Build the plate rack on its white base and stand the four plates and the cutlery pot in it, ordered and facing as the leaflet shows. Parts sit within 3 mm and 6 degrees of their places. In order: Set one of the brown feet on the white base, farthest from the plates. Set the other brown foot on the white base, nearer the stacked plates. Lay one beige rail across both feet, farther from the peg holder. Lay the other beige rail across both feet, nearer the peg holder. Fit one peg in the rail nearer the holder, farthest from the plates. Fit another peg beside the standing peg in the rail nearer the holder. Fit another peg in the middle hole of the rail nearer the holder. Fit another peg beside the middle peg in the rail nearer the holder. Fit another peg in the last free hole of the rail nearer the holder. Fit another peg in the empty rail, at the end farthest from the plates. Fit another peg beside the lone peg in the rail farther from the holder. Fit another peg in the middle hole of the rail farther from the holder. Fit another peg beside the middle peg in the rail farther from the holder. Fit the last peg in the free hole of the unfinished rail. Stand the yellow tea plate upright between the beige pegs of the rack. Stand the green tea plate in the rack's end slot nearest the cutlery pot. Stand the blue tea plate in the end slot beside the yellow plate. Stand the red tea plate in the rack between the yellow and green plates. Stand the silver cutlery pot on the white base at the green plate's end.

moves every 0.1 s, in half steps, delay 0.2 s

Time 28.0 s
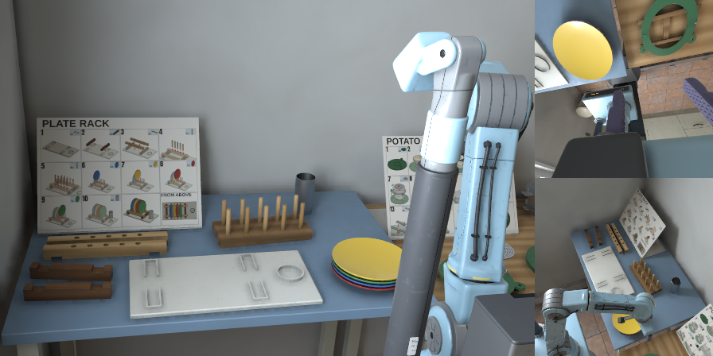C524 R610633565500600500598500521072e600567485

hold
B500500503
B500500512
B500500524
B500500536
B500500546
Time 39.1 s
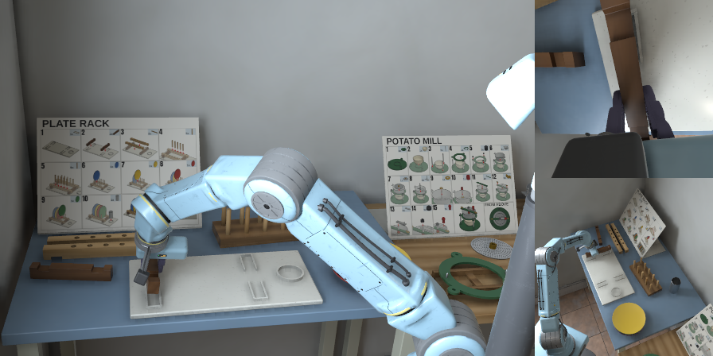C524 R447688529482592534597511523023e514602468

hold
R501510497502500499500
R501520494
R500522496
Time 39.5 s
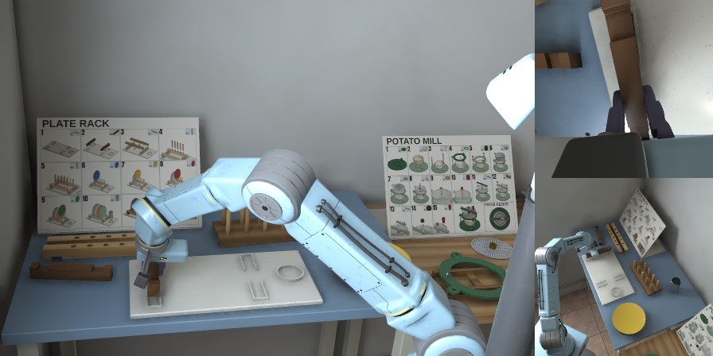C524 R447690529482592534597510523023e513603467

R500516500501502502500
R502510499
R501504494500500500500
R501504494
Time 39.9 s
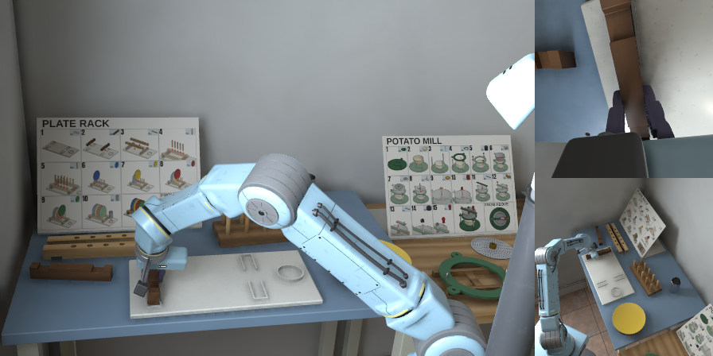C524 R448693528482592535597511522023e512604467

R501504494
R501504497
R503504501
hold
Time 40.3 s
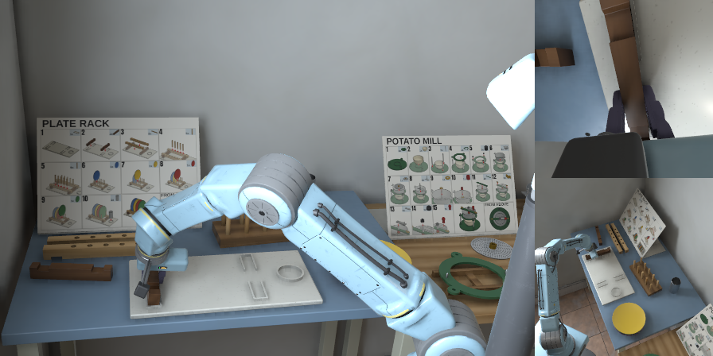C524 R448693528482592534597511522023e512604467

R504504502
R503506501503500493500
R500506500504500488500
R500508500503500486500
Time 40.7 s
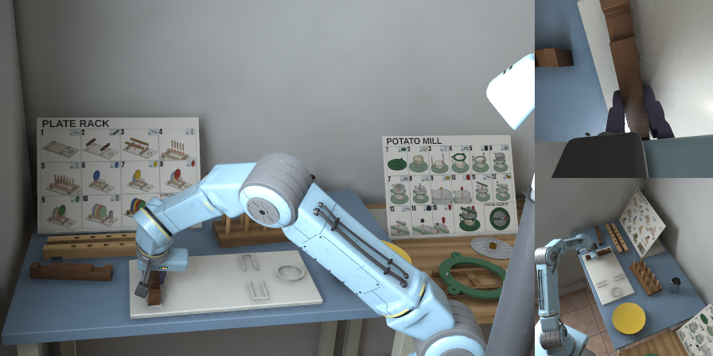C524 R448693528484592535597509522023e512604466

R498508501503500489500
R500506500502500492500
hold
hold
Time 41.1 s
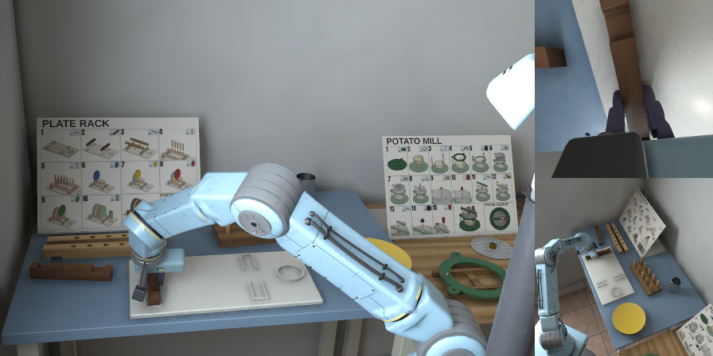C524 R448695528492593536598500522023e509608465

R500500500500500500500
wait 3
R500500500500500500515
R500500500500500500510
hold
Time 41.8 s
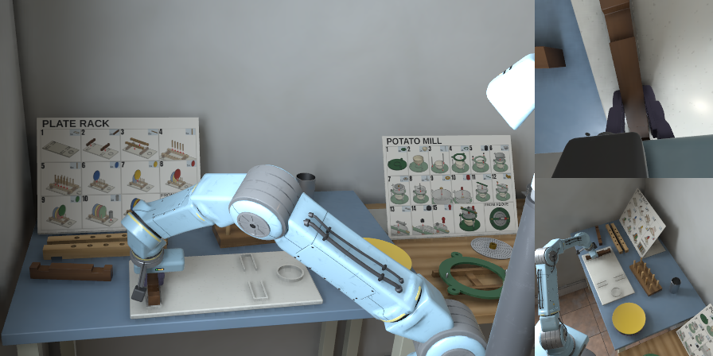C524 R448695528492593536598500522026e509608465

hold
R500498500
R498482501
R496460500501498502503
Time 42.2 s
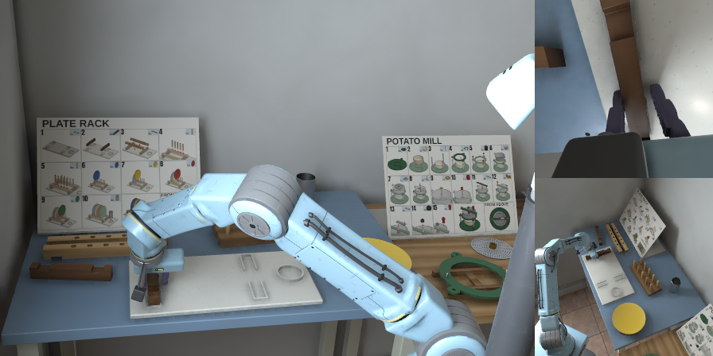C524 R448695528492593536598500522033e509608465

R491448501500490500500
R487452501498480497500
R482468504496472493500
R480486505494466494500
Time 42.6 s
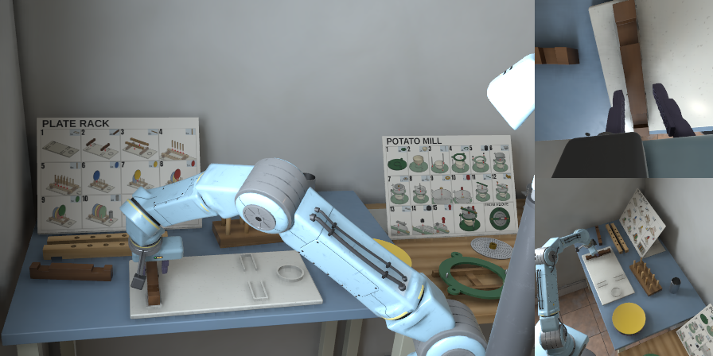C524 R445684528489593535595499532036e512604466

R476496508494464494500
R478496506494466494500
R477496505494464494500
R478496506495464496500
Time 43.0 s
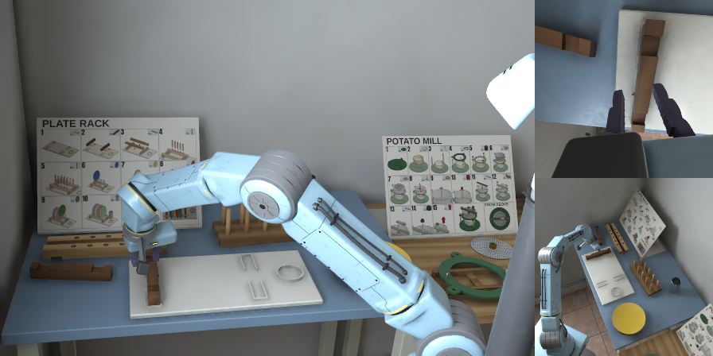C524 R441683529486595528584496554036e513605474

R478496506496464498500
R477496505496464498500
R478496506496464498500
R478496506497464499500
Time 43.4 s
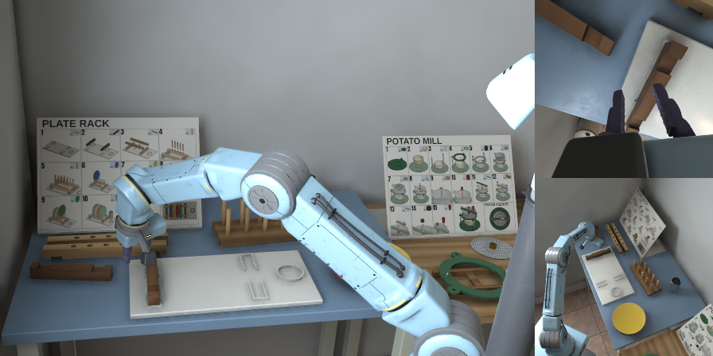C524 R435682530482596519563496577036e513607481

R478496506497464499500
R477496505497464499500
R478496506497464499500
R478496506498462501500
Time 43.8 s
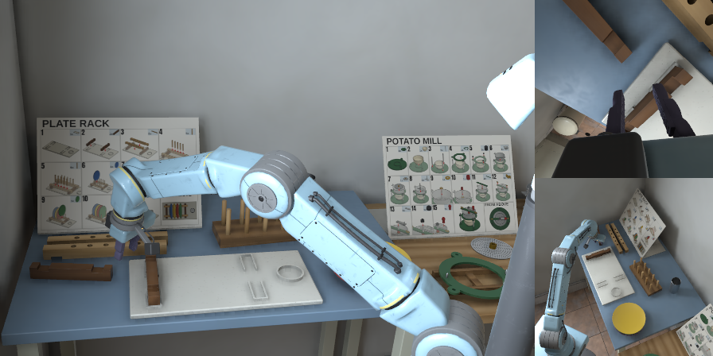C524 R431681532479597513542497591036e512611488

R476494508498462504500
R478496506498464504500
R478496506500464504500
R479500504500466504500
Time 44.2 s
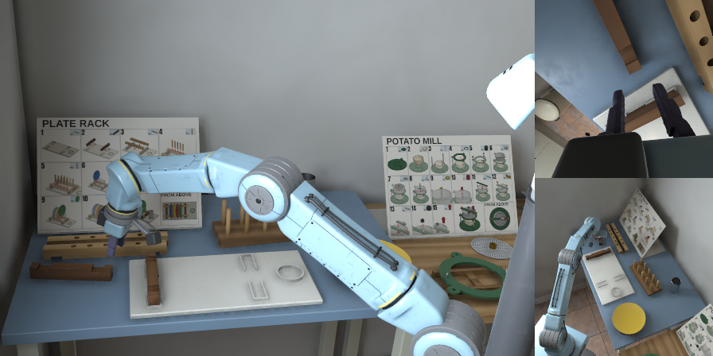C524 R425680533475597504512499599036e511617495

R483514503499476503500
R490530504498486501500
R496526500
hold
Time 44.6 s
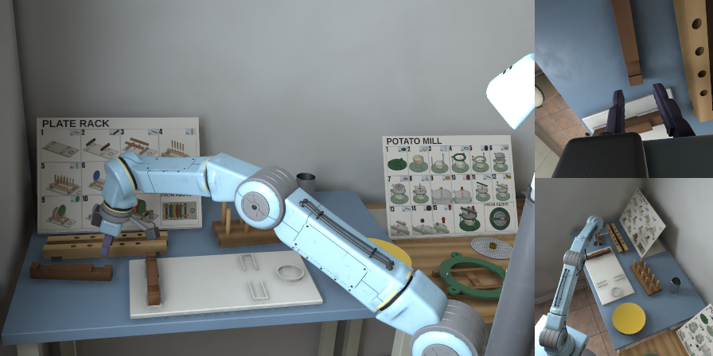C524 R422683534473596499496500600036e509623499

R500500500500500500500
hold
hold
R501516502
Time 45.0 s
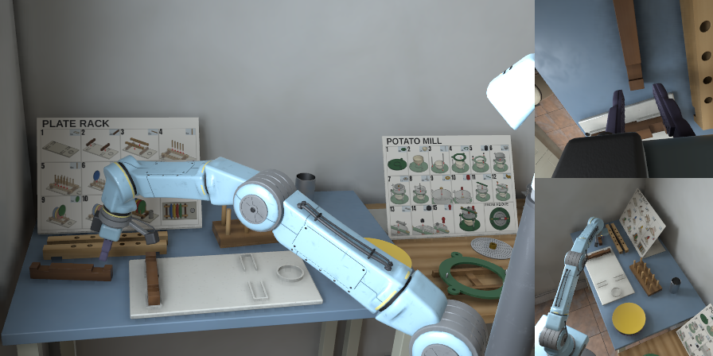C524 R422684534473596499495500600036e509624499

R501532502
R500546504
R500548504
R500542504
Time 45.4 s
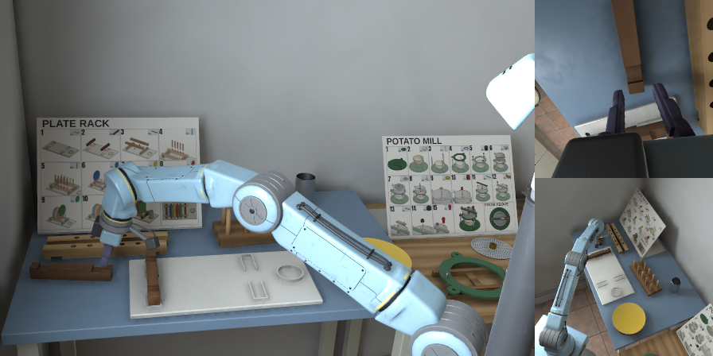C524 R423691534473596499495500600036e509626500

R499530503
R500516500
R500506500
hold
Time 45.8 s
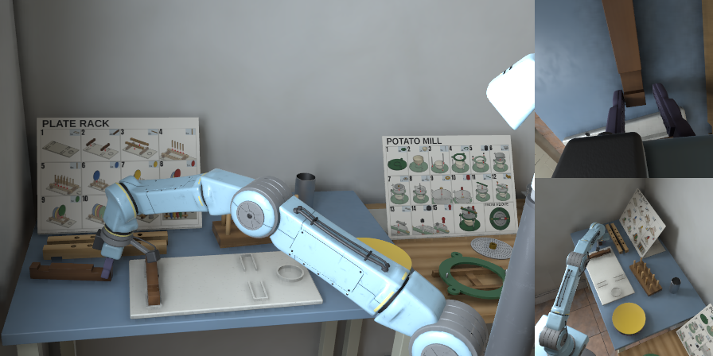C524 R423697535473596499495500600036e508628501

R500500500500500500464
hold
hold
hold
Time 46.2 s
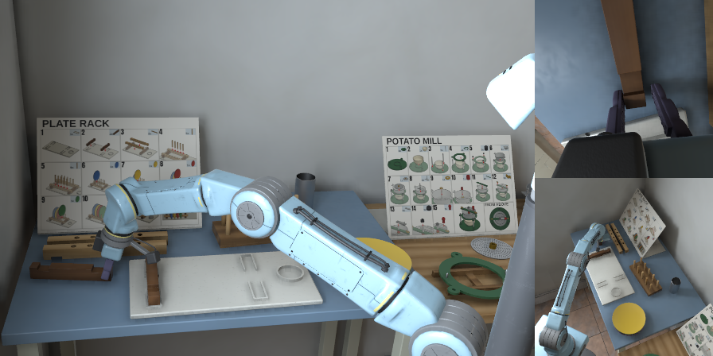C524 R423697535473596499495500600024e508628501

hold
hold
R500496500
R500476500
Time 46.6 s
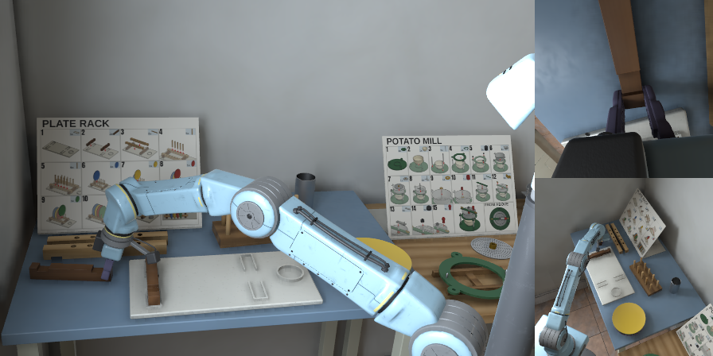C524 R423697535473596499495500600023e508628501

R503454501500502500500
R514430500500508500500
R529422498500514500500
R551438494499522498500
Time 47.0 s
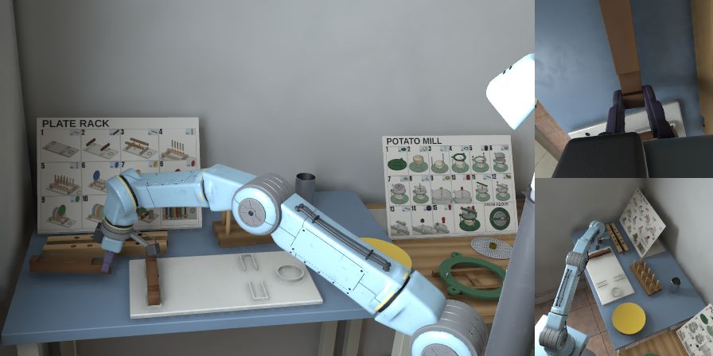C524 R425686535473596500499500600023e510624500

R566468489497530499500
R572488491497534499500
R575496491498534497500
R572502491498534497500
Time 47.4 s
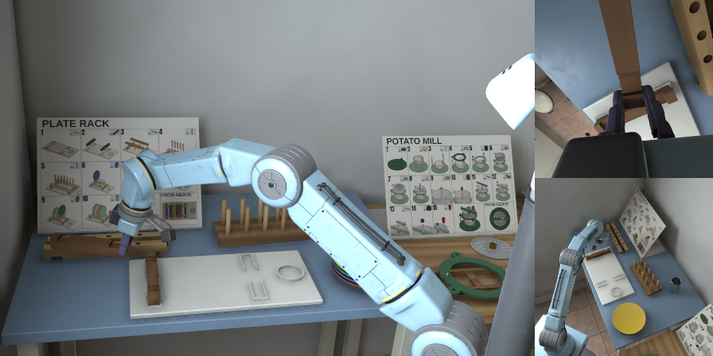C524 R437679534474596504520501598023e520605495

R572502491497534499500
R574500490497534499500
R572500491498534501500
R574500490498534501500
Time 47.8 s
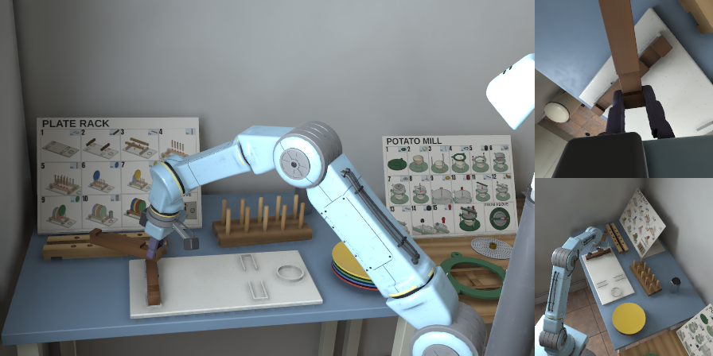C524 R455679531477597509547503588023e528594489

R575500491498534501500
R572502491500534500500
R570500492500534500500
R569500490498534501500
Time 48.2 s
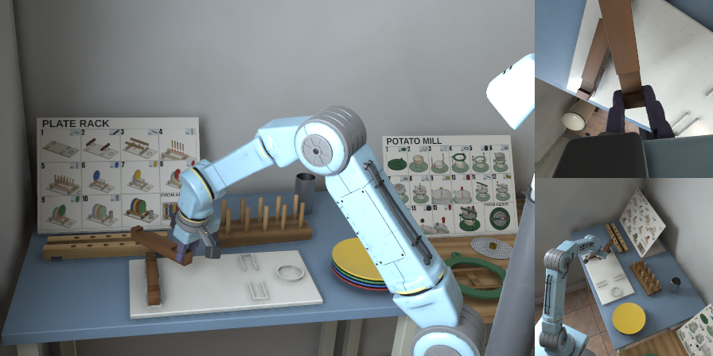C524 R472680529479597515569504572023e536585482

R572500491499534503500
R574500490500534504500
R572500491500532504500
R573502492499534503500
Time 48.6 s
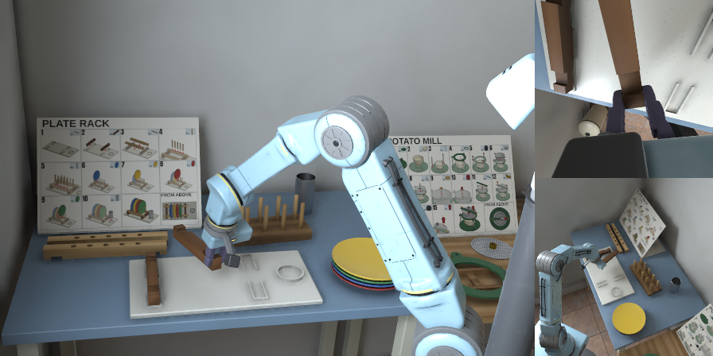C524 R486680528480596519584506554023e544579476

R572502491499534503500
R569510490500532504500
R563522492500528504500
R542534495501520502500
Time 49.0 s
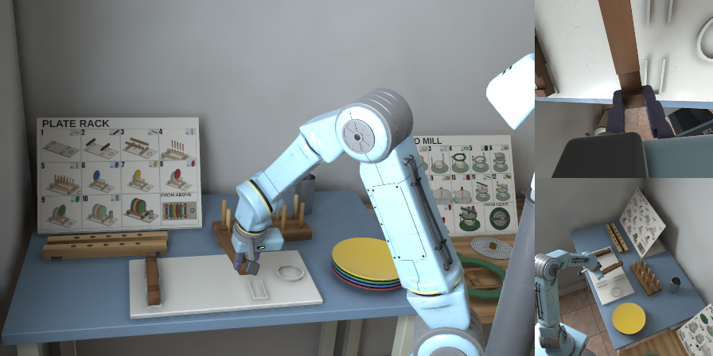C524 R502681526483596523594509531023e551574471

R518538498
R504524500500502500500
hold
hold
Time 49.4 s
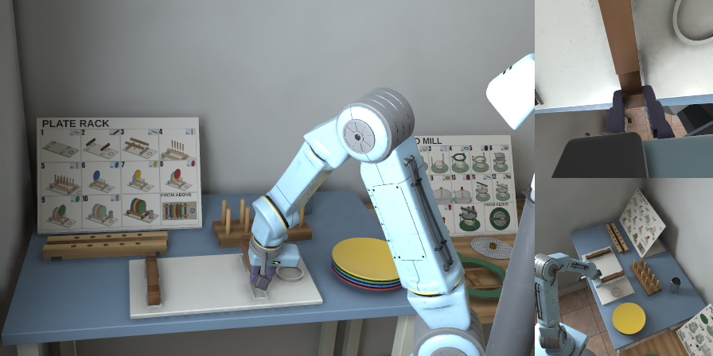C524 R508687525484596525597510522023e549575473

hold
R496510498
R496520493
R497522495
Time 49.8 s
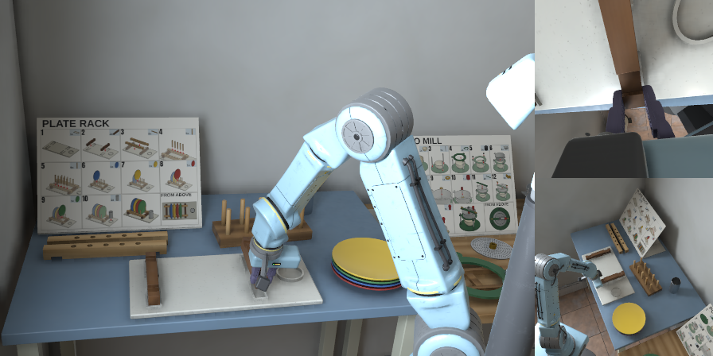C524 R507688525484596525597510522023e549576473

R499516498
R500508500
R501504497499500498500
R501502494
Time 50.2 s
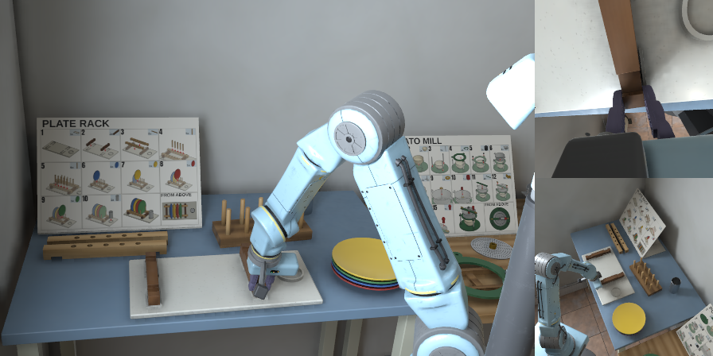C524 R507692524484595525597510523023e546577474

R501502494
hold
R503502501
R504502502
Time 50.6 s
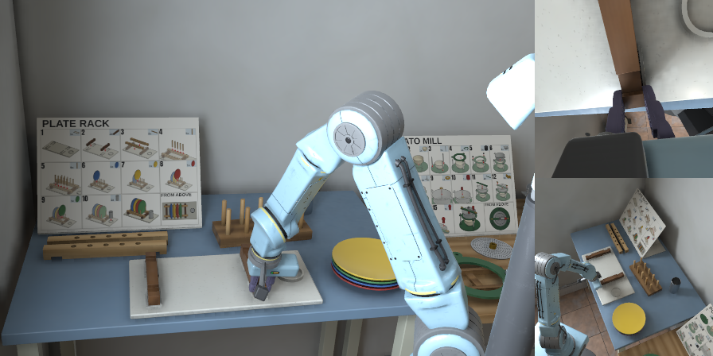C524 R507692524485596524597510522023e546577474

R504504502
R501506502501500494500
R501508502503500489500
R498512501503500486500
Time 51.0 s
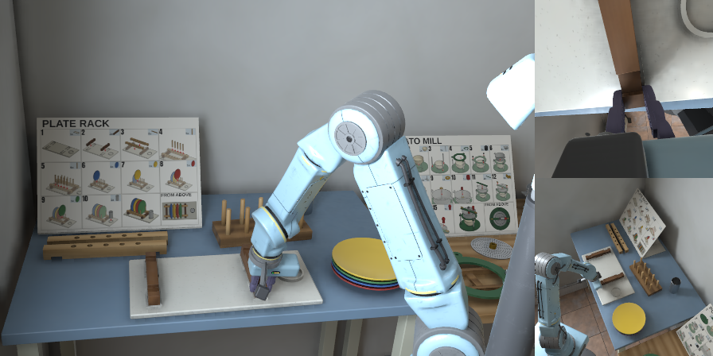C524 R508692524487596525597508522023e546577473

R497514499503500486500
R498506501
R500504500501500497500
R500504500500500500500
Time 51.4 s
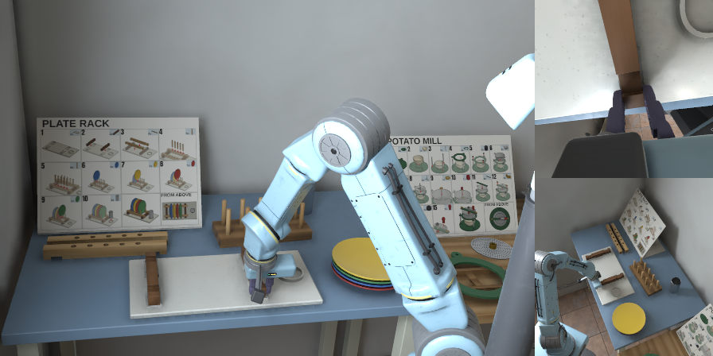C524 R508693524494596527597500522023e540580469

hold
hold
R500500500
hold
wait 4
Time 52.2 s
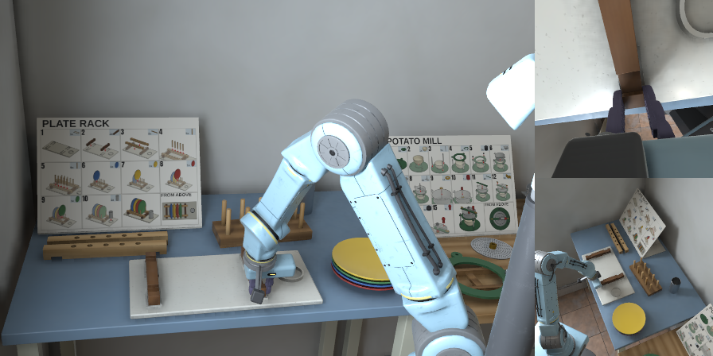C524 R508693524494596527597499522023e540580469

hold
hold
R500500500500500500514
R500500500500500500510
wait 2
R500496500
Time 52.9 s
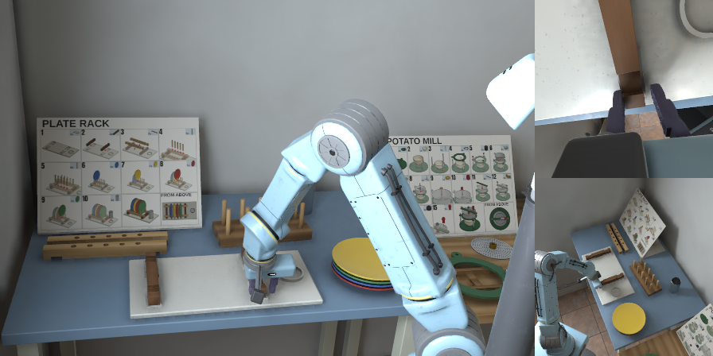C524 R508693524494596527597499522033e540580469

R497478499
R491458501500498500500
R484440508500490500500
R473438517500482500497
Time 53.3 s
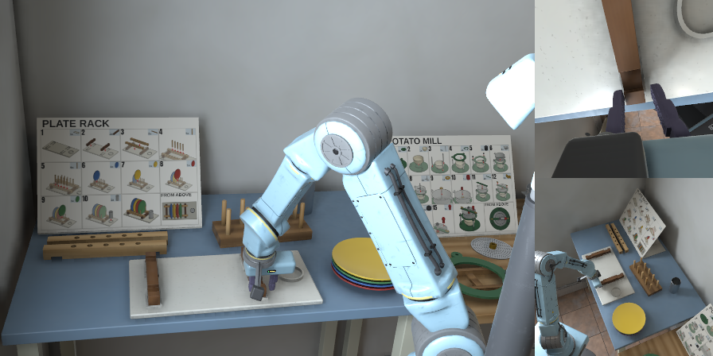C524 R506687524494596526597500524033e542578467

R459458525497474499500
R450486529496468498500
R446498534497466499500
R446496531496464500500
